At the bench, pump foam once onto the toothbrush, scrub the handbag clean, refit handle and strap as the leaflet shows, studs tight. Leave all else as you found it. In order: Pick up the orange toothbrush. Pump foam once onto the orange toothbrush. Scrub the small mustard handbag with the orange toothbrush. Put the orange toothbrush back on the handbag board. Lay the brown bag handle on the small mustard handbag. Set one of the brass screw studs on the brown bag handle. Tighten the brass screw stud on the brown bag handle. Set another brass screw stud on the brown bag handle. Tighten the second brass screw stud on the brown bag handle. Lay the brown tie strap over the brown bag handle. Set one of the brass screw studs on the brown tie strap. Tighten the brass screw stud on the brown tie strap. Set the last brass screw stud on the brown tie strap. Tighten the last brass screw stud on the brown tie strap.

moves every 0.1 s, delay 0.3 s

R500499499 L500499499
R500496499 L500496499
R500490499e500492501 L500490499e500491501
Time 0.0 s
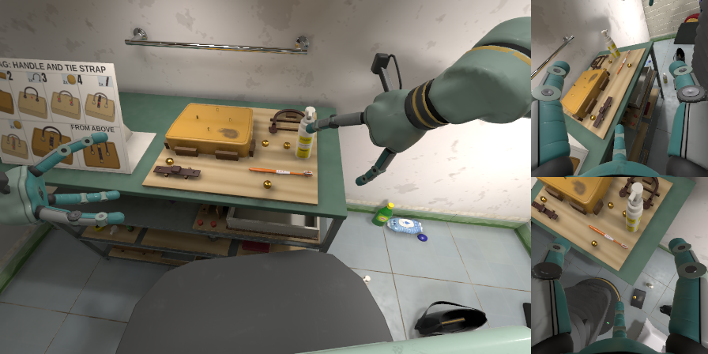C550 R542572334470581551593536498142t500418647i571541647m429541647e626546296 L431579313583530547550497413142t500582647i571459647m429459647e378609234 E494550

R500481499e500483500 L500481499e500482501
R500472499e500474500 L501472499e500473501
R501465499e499469501 L501465499e499468503
R501464499e499468501 L501464499e498467503
R501465499e499469501 L500465499e499468503
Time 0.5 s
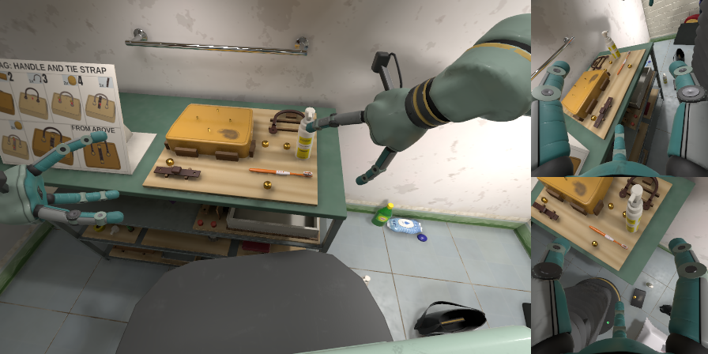C551 R540575332470581550593536498142t500418647i571541647m429541647e624549295 L429582310583530547550497414142t500582647i571459647m429459647e377612232 E494550

R500468499e499470501 L500468499e500470501
R500470499e500471500 L500470499e500470501
R500473499e500473500 L500473499e501472499
R500480499e501478499 L500479499e502477497
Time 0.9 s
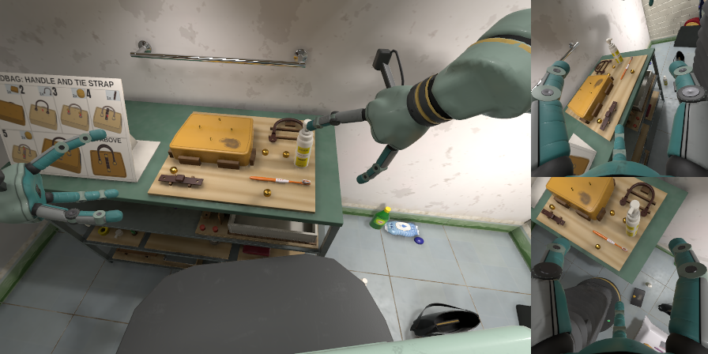C549 R540572338469581550593536499142t500418647i571541647m429541647e624547301 L429579315583530548551497414142t500582647i571459647m429459647e377610237 E494550

hold
hold
hold
L501499499
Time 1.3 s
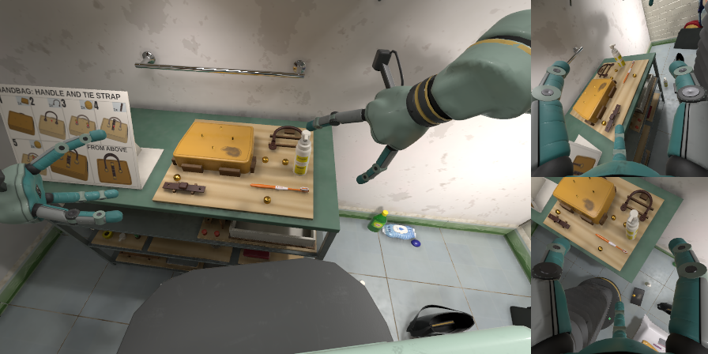C550 R545573333470581550593536498142t500418647i571541647m429541647e629547295 L434580310583530547550497414142t500582647i571459647m429459647e382610232 E494550

hold
hold
hold
hold
hold
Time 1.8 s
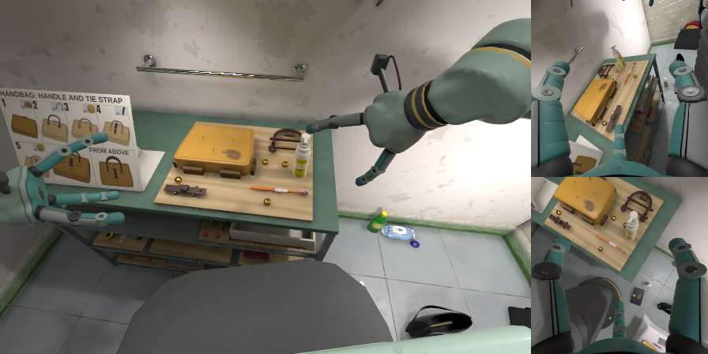C550 R540575337470581550593536498142t500418647i571541647m429541647e624549299 L429581315583530547550497414142t500582647i571459647m429459647e377612236 E494550

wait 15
R502502497496499503500t500502500i498499500m502499500 L506493496499504496500t500497500i498501500m502501500
R503506496492499506500t500505500i496498500m504498500 L512487493497508492500t500489500i490506500m510506500
R506512495486498511500i496498500m504498500 L520477488495516486500t500488500i490506500m510506500
R507516496482498516500t500504500i496498500m504498500 L525469485493522481500t500490500i490506500m510506500
R509517497478499523500t500503500i497498500m503498500 L527458480491529476500t500493500i491505500m509505500
R510515499477501530500t500503500i497498500m503498500 L525449476490535472500t500494500i490505500m510505500e521506553
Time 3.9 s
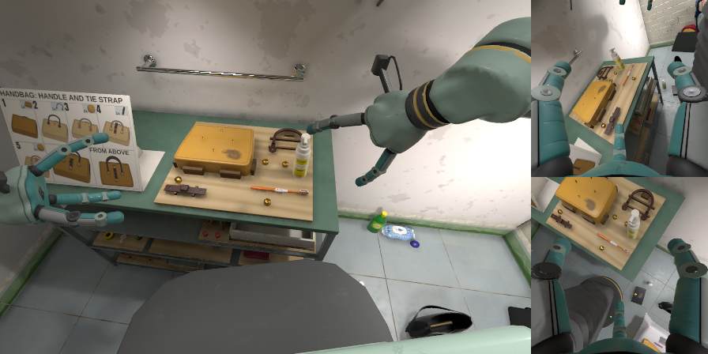C550 R541576336467582546592539497140t500422647i568539647m432539647e626551297 L431579313586527543546493412134t500575647i565463647m435463647e378612238 E494550

R512508504478505536500t500503500i497498500m503498500 L519442472489540470500t500495500i490505500m510505500e526506559
R514502510482510539500t500503500i497498500m503498500 L511439470489542470500t500494500i491506500m509506500e532505561
R518495518486515539500t500503500i497498500m503498500 L500438471488543470500t500493500i490506500m510506500
R521491524489520538500t500503500i497498500m503498500 L490439474487543471500t500492500i490506500m510506500
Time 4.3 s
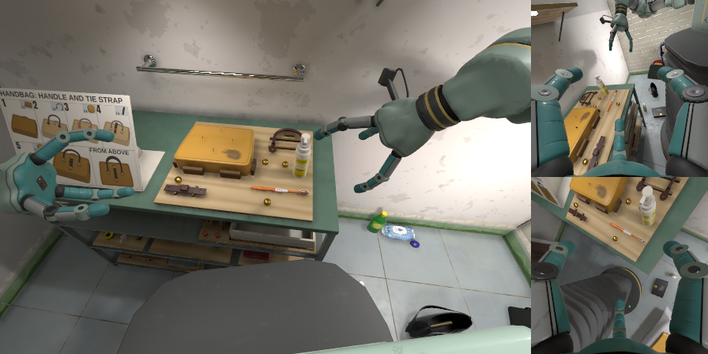C550 R542582335446580527580558487131t500426647i563537647m437537647e634558285 L440566307599505512513477404109t500565647i553469647m447469647e383613253 E494550

R524490530492524536500t500503500i497498500m503498500 L479442482484541470500t500492500i490506500m510506500
R525491533494527535500t500503500i497498500m503498500 L471445492480539470500t500492500i490506500m510506500
R525493534495530532500t500503500i497498500m503498500 L465452506474532470500t500492500i490506500m510506500
R524495533495531530500t500503500i497498500m503498500 L462459518467526471500t500492500i489506500m511506500
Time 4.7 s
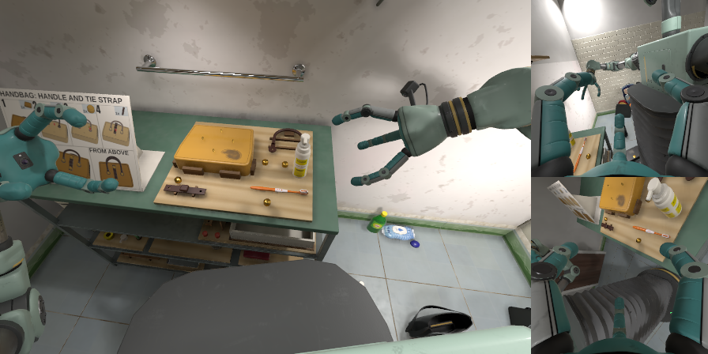C550 R548580339421556526546582465122t500430647i560534647m440534647e640559269 L441546295591472469460468414086t500556647i542476647m458476647e395614269 E494550

R521499530493531528500t500503500i497498500m503498500 L462470531459518475500t500489500i489506500m511506500
R517501525492531527500t500503500i497498500m503499500 L463479540454512478500t500488500i490506500m510506500e505520474
R511503519491530527500t500503500i496498500m503499500 L465488548450507481500t500488500i495503500m505503500e494519464
R507504514490529527500t500503500m503498500 L467495552449504483500t500487500i496502500m504502500
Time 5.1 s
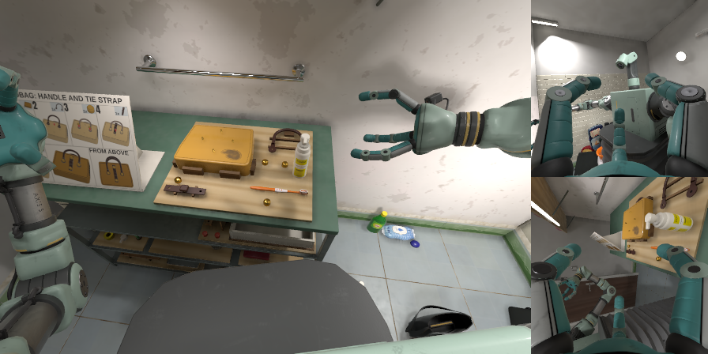C550 R555578349417532546508588453115t500433647i557532647m443532647e642557263 L431531295566441453427467440065t500548647i532482647m468482647e403616275 E494550

R502504509488528528500t500503500i496498500m503498500 L469502555448503485500t500496499i497501499m503501499
R500503505486527530500t500503500i496498500m503498500 L470507557448503485500t500493497i489507495m511507495
R498500502484526532500t500503500m504498500e495525506 L472513557448504485500t500496500i499500500m501500500
R498499501483525532500t500503500i496498500 L474517557449505484500t500494499i495503498m505503498
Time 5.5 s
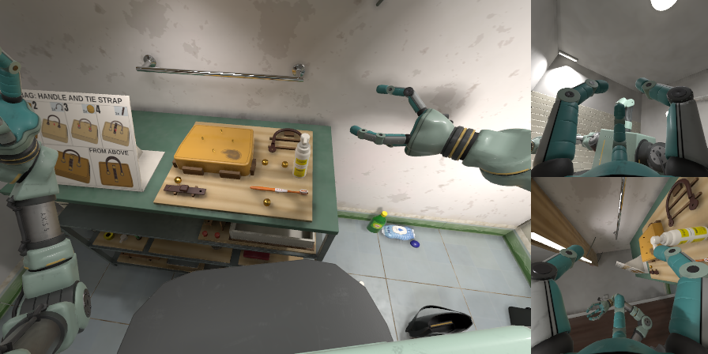C550 R559578357429515569466579449108t500437647i553530647m447531647e643559260 L419525310545412485414461468042t500533647i523487647m477487647e404622266 E494550

R498497501482524532500t500503500i496498500m504498500 L478522555450506483500t500489497i489506495m511506495
R499497501480524531500t500504500i496498500m504498500 L483526553450507482500t500499500i504498501m496498501
R499498502478522528500t500504500i496498500m504498500 L490530549451507482500t500501502
R499499502476520525500t500504500i496498500m504498500 L497533546451508482500
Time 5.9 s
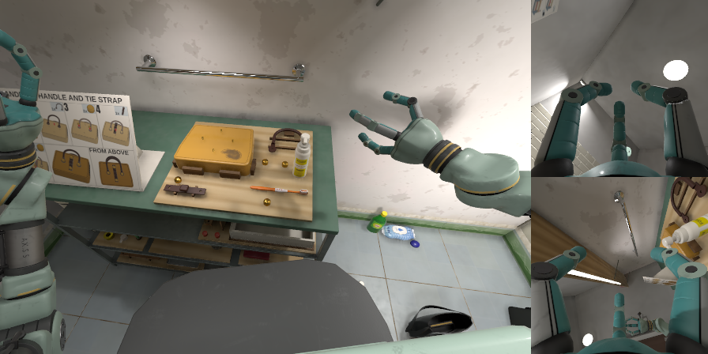C550 R560578360450507587425548454098t500441647i548528647m451528647e641567263 L409528332529413539406467497027t500526646i517490645m483490645e394621252 E494550

R499501502476517520500t500503500i496498500m504498500 L505536541451508482500
R499502502475515516500t500503500i496498500m504498500 L512539536450508482500e461456503
R499502501475513512500t500503500i496497500m504498500 L520541528449508484500e462450509
R500501500475510508500t500504500i496497500m504498500 L526542520448508487500e463443516
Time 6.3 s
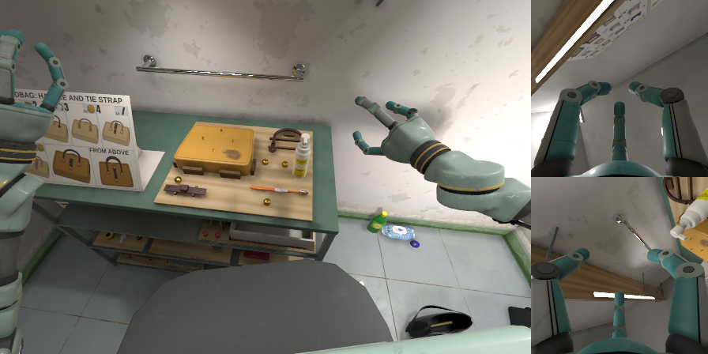C550 R560578361467514593408516465090t500445647i545526647m455526647e639574267 L406537348520435573402488516031t500525647i520488646m480488646e386616248 E494550

R500498498475508505500t500504500i496497500m504497500 L529542508448507491500
R501495496476506502500t500505500i496498500m504497500 L529541496448505495500
R501491492476504500500t500505500i495498500m504497500 L524537483449503501500
R502487489477502499500t500505500i495498500m505497500 L517531472451501505500
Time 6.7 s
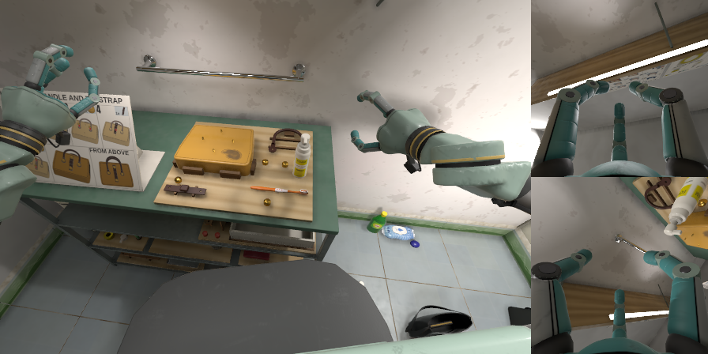C550 R560580362478537590402491480079t500449647i540523647m459524647e634575279 L412552360520484597405521524034t500525647i522487646m478487646e372597252 E494550

R503482486477500498500t500505500i495497500m505497500 L507522461453499510500
R503478483478498497500t500505500i495497500m505497500 L497514453457498513500
R504476482480496497500t500505500i495497500m505497500 L489505450463497515500
R504476481483495497500t500506500i495497500m505497500 L484498453470497514500
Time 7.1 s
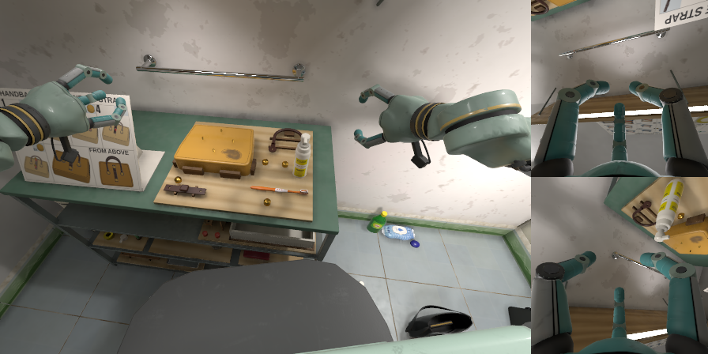C550 R560579361482556581402487487069t500455647i535521647m463521647e630570287 L418565359524530593406532514034t500525647i522487646m478487646e364581258 E494550

R503478483487495498500t500506500i495497500m505497500 L484494460477497512500
R503482486490496498500t500506500i495497500m505497500 L486492470483497509500
R502488491t500506500i495497500m505497500 L491494481
Rt500506500i495497500m505497500
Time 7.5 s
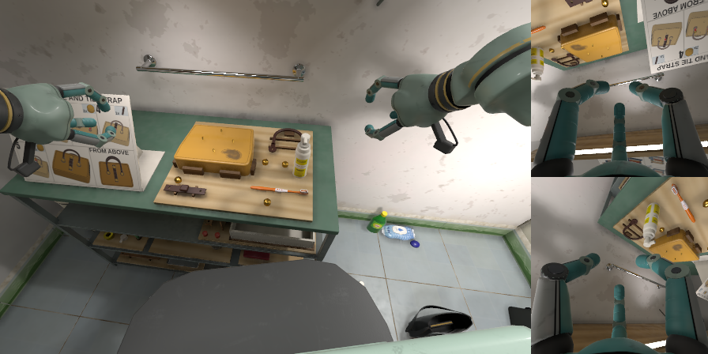C550 R562571354482574564402487487055t500462647i529517647m470517647e630558290 L417569340512570570402520498034t500525647i522487646m478487646e361559260 E494550

R500497498t500506500i495497500m505497500 L499498496498500501500
Rt500506500i495497500m505497500
Rt500506500i495497500m505497500
Rt500506500i495497500m505497500
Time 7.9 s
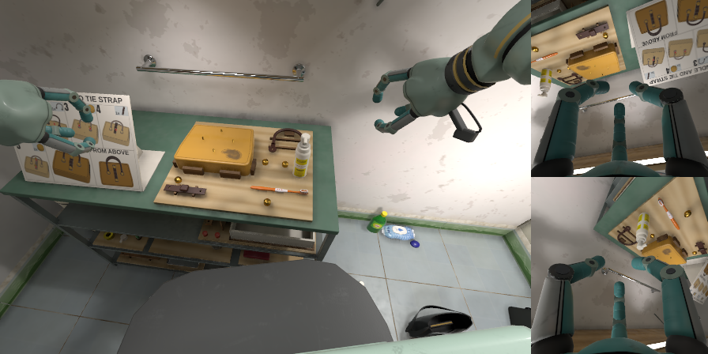C550 R563568351481579558402488485041t500469647i523514647m476514647e630555291 L413568334506578562401513493034t500525647i522487646m478487646e361555260 E494550

Rt500506500i495497500m505497500
Rt500506500i495497500m505497500
R500498498t500506500i495497500m506497500 L500498498
R500498497t500506500i495497500m506497500
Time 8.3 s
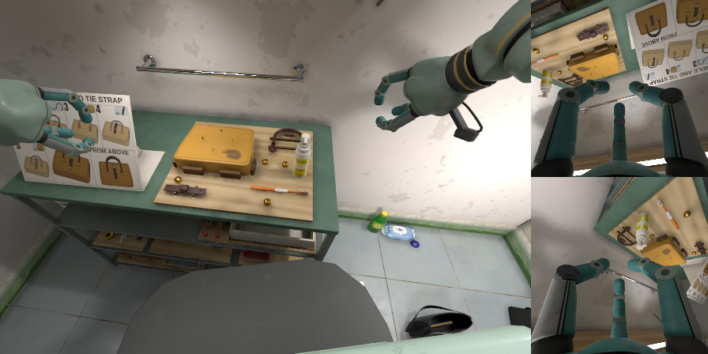C550 R562568353481579558402488485027t500477647i518510647m481510647e629555293 L412568336506579561401513494034t500525647i522487646m478487646e360555262 E494550

Rt500506499i495497499m506497499
R500498498t500506499i494497499m506497499
Rt500505500i495497500m505497500 L501498499
Rt500504500i496497500m504497500
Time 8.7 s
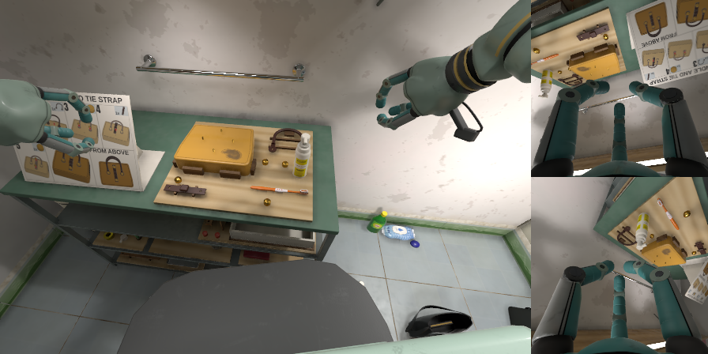C550 R563568351481579558402488485015t500483647i513508647m487508647e630555291 L414568334506579561401513494034t500525647i522487646m478487646e361554260 E494550

Rt500504500i496497500m505497500
Rt500505500i496498499 B502503497
Rt500505500 B510510489
Rt500502499i496498498m504498498 B521521477
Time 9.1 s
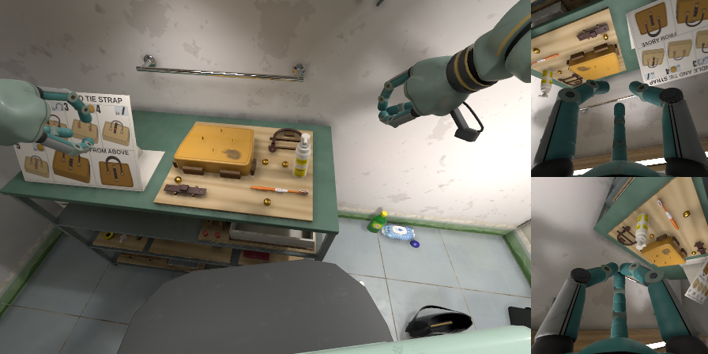C550 R563568351481579558402488485002t500490646i507504647m493504647e630554291 L414568334506579561401513494034t500525647i522487646m478487646e361554260 E494550

Rt500504497i492496496m508496495 B532531466
Rt500504497m508495495 B540539457
Rm507496496 B545543452
B547544451
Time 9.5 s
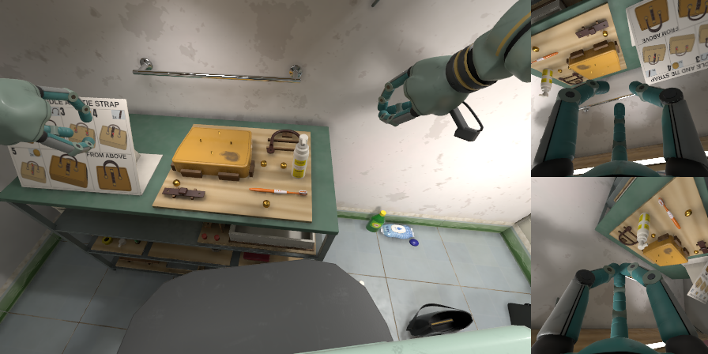C550 R561568354482579559402487487000t500492647i507504648m493504648e624555294 L412567341507579562401512496034t500525647i522487646m478487646e355555273 E494550

B544542454
B538536460
Ri493496496 B528528469
B517517480
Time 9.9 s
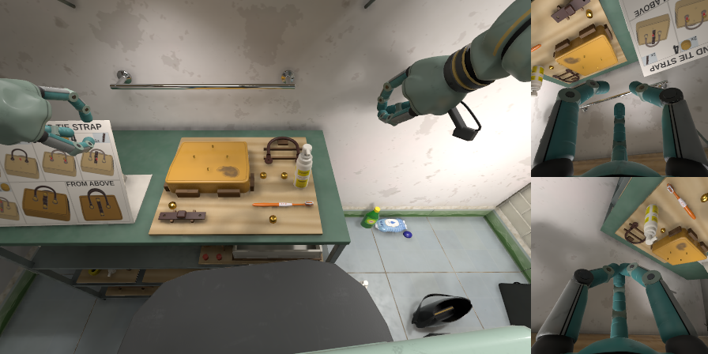C550 R561571353483579559401488488000t500492647i506503648m494503648e626558290 L412572342509579561401513497034t500525647i522487646m478487646e356558274 E494550

Ri494496496
Rm506496496
hold
hold
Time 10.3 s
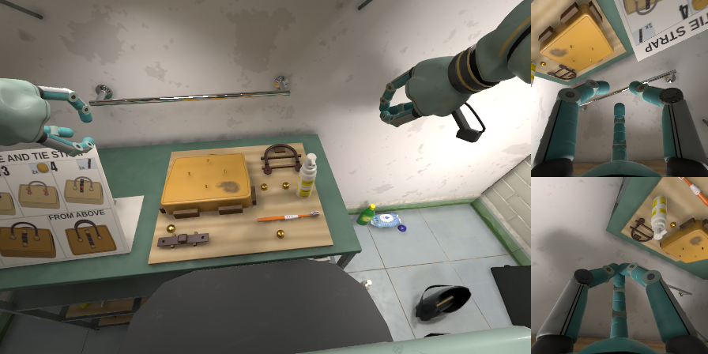C550 R566571347482579558402488485000t500492647i506503648m494503647e634558286 L417571331507579561401513494034t500525647i522487646m478487646e365557257 E494550

hold
hold
hold
hold
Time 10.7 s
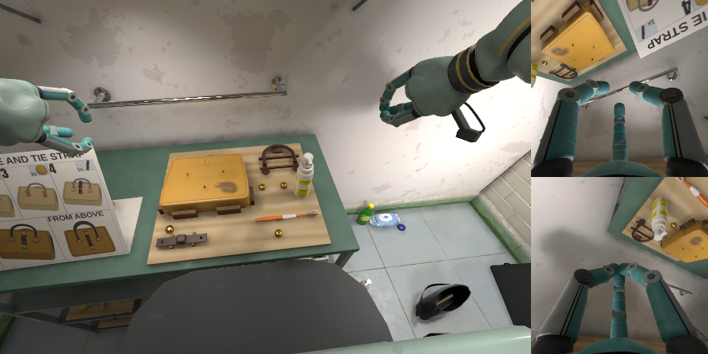C551 R566570349482579559402487486000t500492647i506503647m494503647e632557289 L416569334507579561401512495034t500525647i522487646m478487646e362557262 E494550

Rm506497497
Rt500504498
Ri495497497
Rm505496497
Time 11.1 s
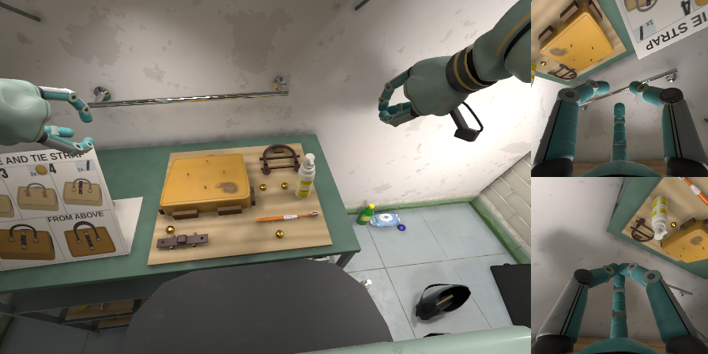C550 R562571353481579558402488484000t500492647i506503647m494503647e630558294 L413571335506579561401513493034t500525647i522487646m478487646e361558261 E494550

hold
hold
E510501
E527504
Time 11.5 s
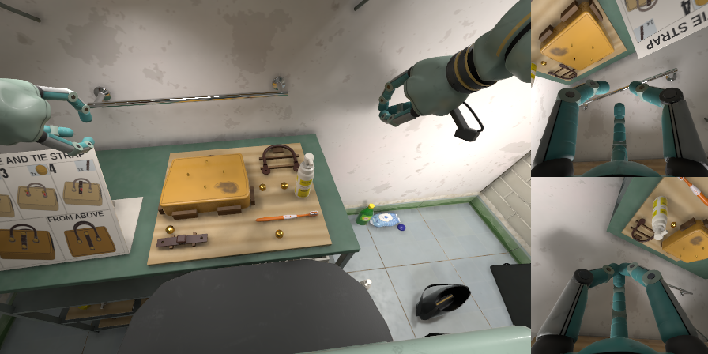C550 R562571353481579558402488484000t500492647i506503647m494503647e629558294 L413571336506579561401513493034t500525647i522487646m478487646e361558262 E494550

E539505
Rm505497497 E535505
hold
hold
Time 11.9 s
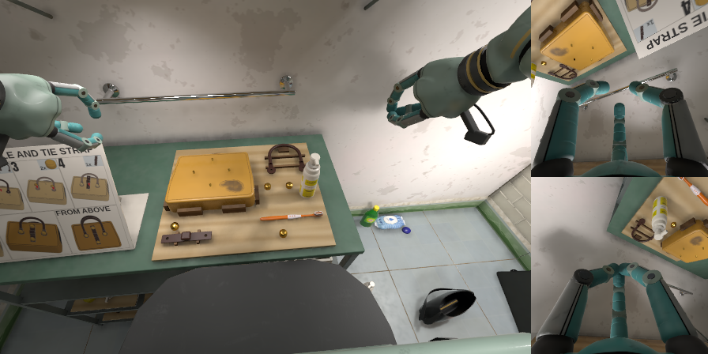C550 R565571351482579559402488487000t500492647i506503647m493503647e631558290 L416571338508579561401513496034t500525647i522487646m478487646e362558266 E497551

hold
hold
hold
hold
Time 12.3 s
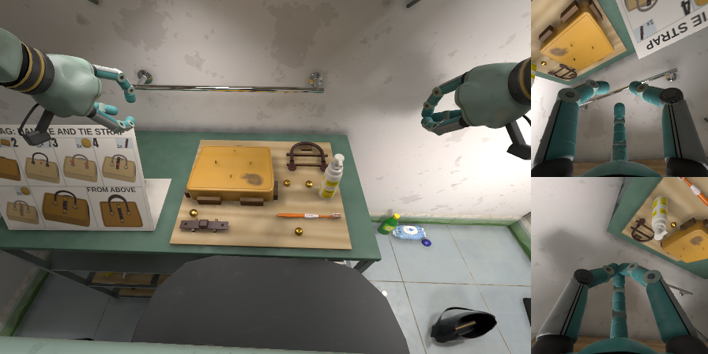C551 R576573341491579561401488501000t500492647i506503647m494503647e634560272 L427573348516579559401513509034t500525647i522487646m478487646e363560284 E503551

R498500499500499500500 L511505497499504503500
R495502500500498499500 L523512496497509507500
R493504501500497499500 L541521493495515512500
R491505502499496499500 L552528492494519516500
R490506502499495499500 L561532491493523517500
R488507502499494499500 L564534491493525518500
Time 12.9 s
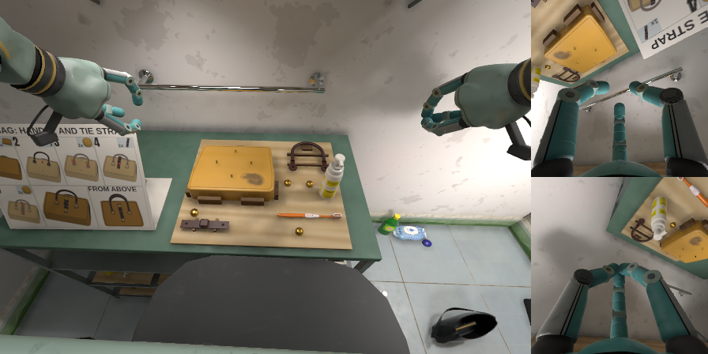C551 R576574341490579561401488499000t500492647i506503647m494503647e633561272 L432577348516581556402507516034t500525647i522487646m478487646e366561289 E503551

R486509502500493498500 L564535490492526517500e555509553
R484510502500493498500 L564535489491526516500
R482511502499492498500 L564535489491526515500
R481511503499492498500 L564535490491527514500
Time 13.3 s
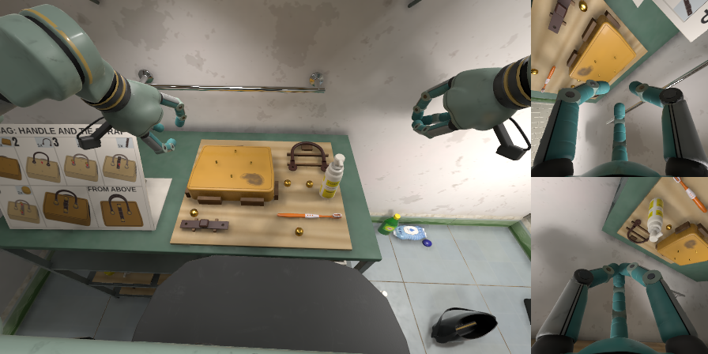C551 R572577342488580559401489494000t500492647i506503647m494503647e632562274 L452588345513588546409491541034t500525647i522487646m478487646e380561305 E503551

R481511503499491498500 L564535490491527514500
R480511504500491498500 L564536490491528513500e569522531
R480511503500491498500 L564536490491528511500e571527525
R480511503500491499500 L564536490490529510500e570532519
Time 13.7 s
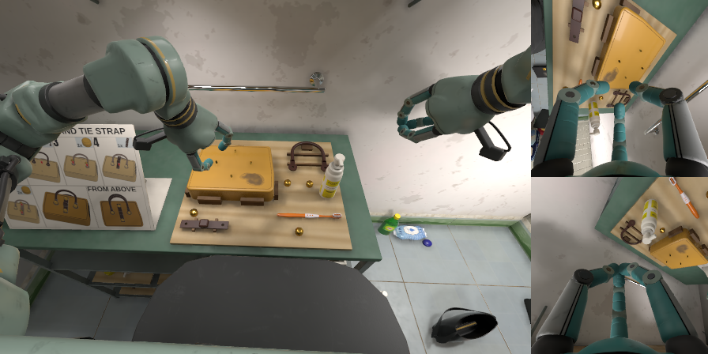C551 R566580343484581557401492485000t500492647i506503647m494503647e629565278 L472599341509594534427483566034t500525647i522487646m478487646e399564319 E503551

R480511503500492499500 L564536490490529509500e570534513
R480511503500492499500 L564536489490529508500e571535507
R481511503500492498500 L564536490490529507500e571537501
R482510503500492498500 L563536490490529506500e571536496
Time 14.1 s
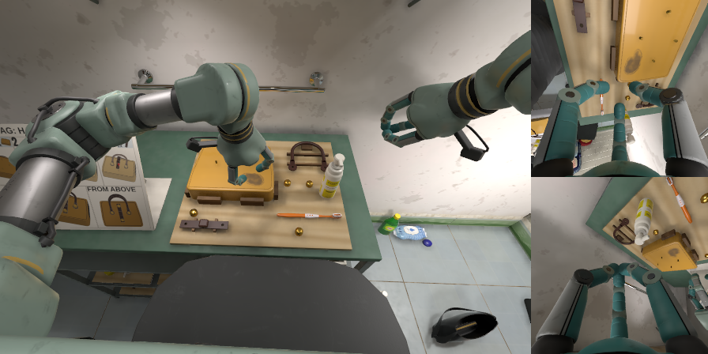C551 R561584344481581555403493477000t500492647i506503647m494503647e627567281 L489610339506597523450483585034t500525647i522487646m478487646e416570325 E503551

R484509502500493498500 L561537490490528505500e570538490
R485508502500494499500 L557539490490526504500e566539484
R487506501500495499500 L545542492492521503500e554543479
R489505501500495499500t500503498 L531546494495515502500
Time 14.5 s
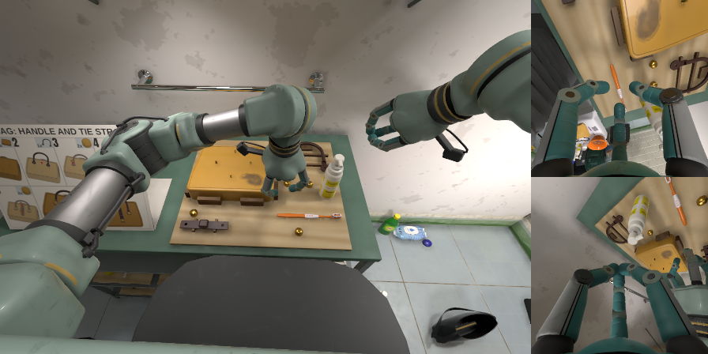C551 R555588346478582553405495468000t500492647i506503647m494503647e624571285 L510622335502600510481491598034t500525647i522487646m478487646e438581326 E503551

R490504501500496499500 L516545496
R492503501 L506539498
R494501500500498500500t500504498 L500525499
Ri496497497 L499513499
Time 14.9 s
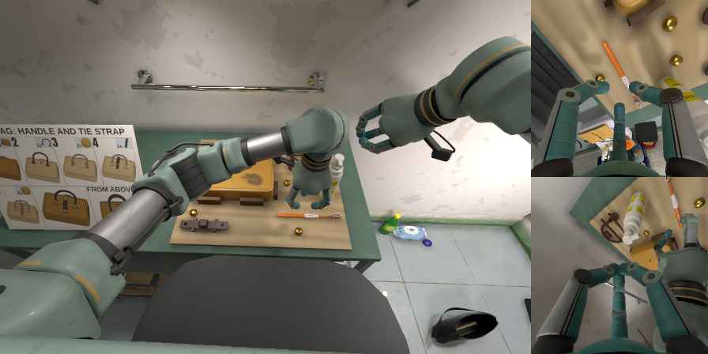C551 R554588348474582551408496461000t500491647i506503647m494503647e625571290 L527633334500600500502500600034t500525647i522487646m478487646e459590321 E503551

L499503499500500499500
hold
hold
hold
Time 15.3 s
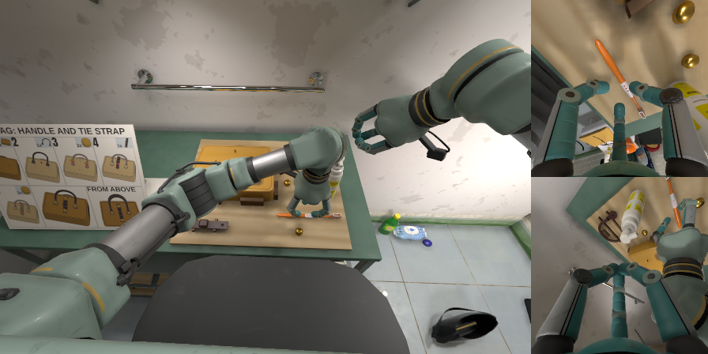C551 R552589348473582551409496459000t500491646i507503647m494503647e624572291 L528641334500600500503500600034t500525647i522487646m478487646e462599316 E503551

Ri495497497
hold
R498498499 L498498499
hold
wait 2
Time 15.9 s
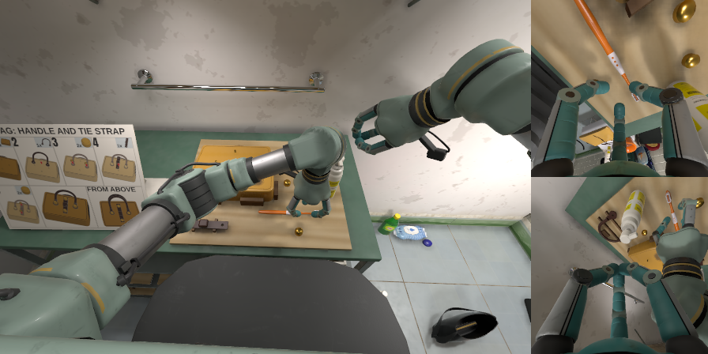C551 R552589348473582551409496459000t500491646i507503647m494503647e624572291 L528641334500600500503500600034t500525647i522487646m478487646e462599316 E503551

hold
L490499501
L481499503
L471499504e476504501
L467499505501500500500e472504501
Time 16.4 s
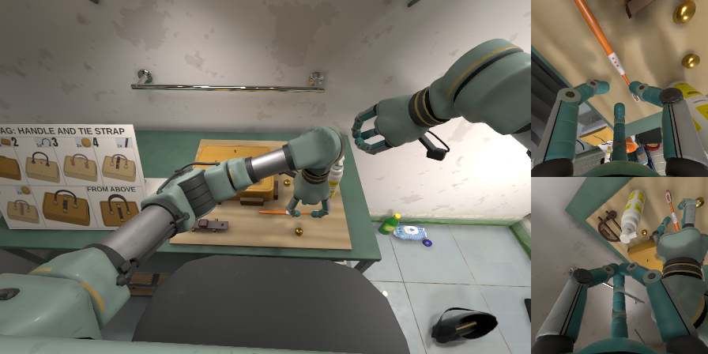C551 R552589348473582551409496459000t500491646i507503647m494503647e624572291 L527641334500600500503500600034t500525647i522487646m478487646e461599316 E503551

L468499504e473504500
L472499504e477503500
L481498502
L489498501
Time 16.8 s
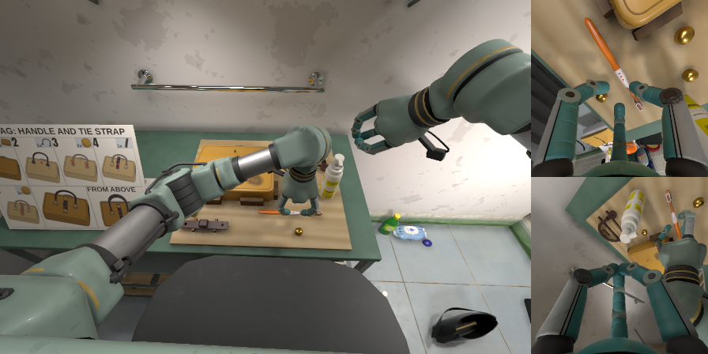C551 R552589348473582551409496459000t500491646i507503647m494503647e624572291 L518642335500600500503500600034t500525647i522487646m478487646e452600316 E503551

hold
hold
hold
L500508500
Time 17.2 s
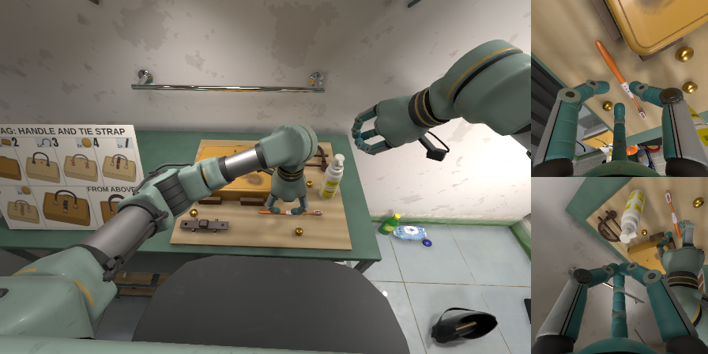C551 R550592347474582551408496461000t500491646i507503647m494503647e620575288 L511644335500600501505499600034t500525647i522487646m478487646e445603317 E503551

R498498499 L500518500499500500500
L501524499
L500523499
L500515499
L500508499
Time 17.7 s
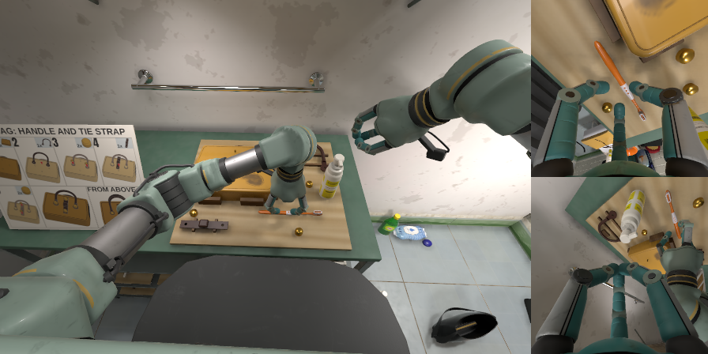C551 R552589348473582551409496459000t500491646i507503647m494503647e624572291 L514644336500600500503500600034t500525647i522487646m478487646e449602315 E503551

hold
hold
hold
hold
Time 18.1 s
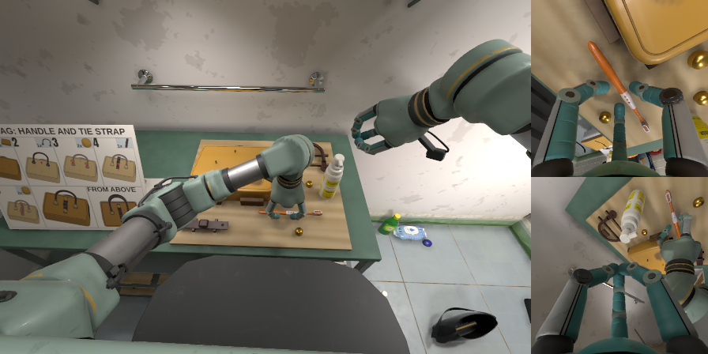C551 R552589348473582551409496459000t500491646i507503647m494503647e624572291 L514650336500600499503501600034t500525647i522487646m478487646e450607312 E503551

L499499499
L499501499
L499503499
L499505499
L499505499501499500500
L499498499500500500500
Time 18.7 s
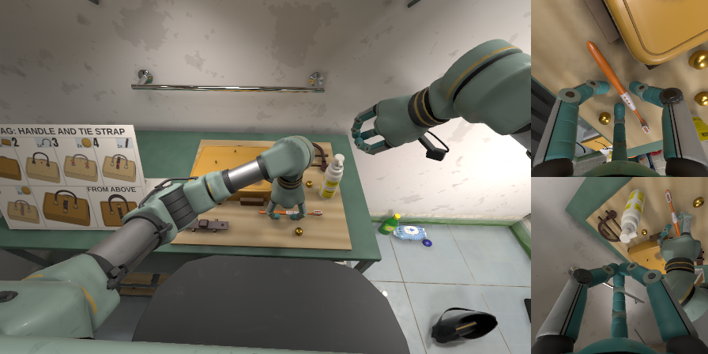C551 R552589348473582551409496459000t500491646i507503647m494503647e624572291 L514651336500600500503500600034t500525647i522487646m478487646e450607312 E503551

L499498498t500501500
Lt500501500
L499498499500500500500t500501500
Rm504497497
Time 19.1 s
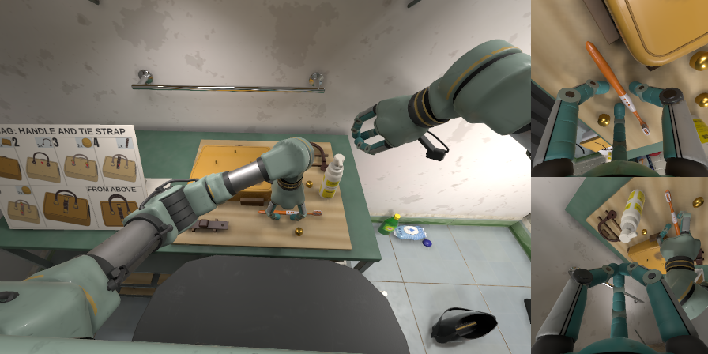C551 R550591347474582551408496461000t500491646i507503647m494503647e620575289 L511654336500600500505500600034t500525647i522488646m478487646e447611312 E503551

hold
Lt500499500i499500500m501500500
R498500500500501500500 L499499499t500495500i496502500m504502500
R498502501500502500500
R497505502500504500500 Lt500495500i496502500m504502500
R496507503500505500500 Lt500495500i496502500m504502500
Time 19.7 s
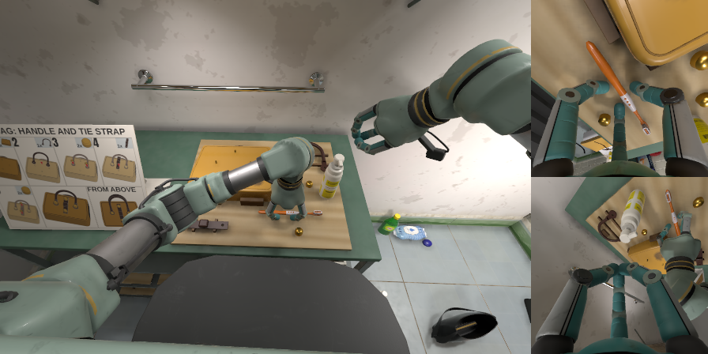C551 R552589348473582551409496459000t500491646i507503647m493503647e624572291 L514651336500600500503500600034t500525647i522487646m478487646e450608312 E503551

R496509504500506500500 Lt500495500i496502500m504502500
R495510505500507500500 Lt500495500i496502500m504502500
R495512506500508500500 Lt500495500i496503500m504503500
R494514506500509500500 Lt500499499i496503500m504503500
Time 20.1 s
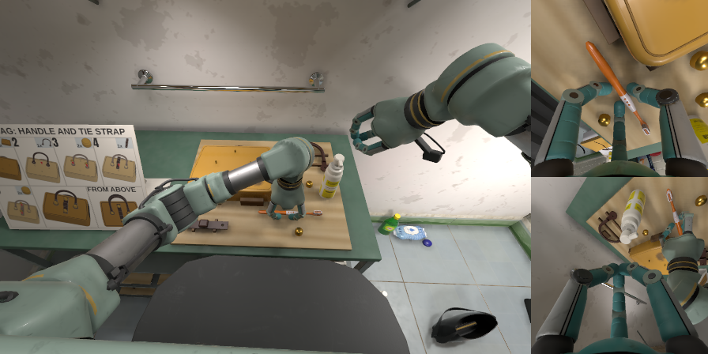C551 R551591349475582551407495463000t500491646i507503647m493503647e622573292 L514651336500600500503500600022t500518647i517490646m483490646e450608312 E503551

R494514507500509501500 L499490498i496503500m499500500
R494514507500509501500 L499479498t500497499i499501499m501501499
R495513506500508501500 L500463500500499500500t500493498i496503498m505503498
R495512505500508500500 L502454500t500490496i493505495m509506495
